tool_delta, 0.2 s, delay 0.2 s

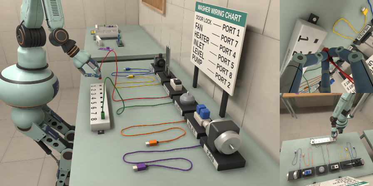R -212 439 1090, 62 77 11, 76 -63 14, 7, tips 0 -5 142, 14 5 145, -14 5 145. Base. Camera 536, 0 45 90, 100 0 0

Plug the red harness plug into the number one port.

R499491510498500500493t500504498i475494485m525494485 B500500500
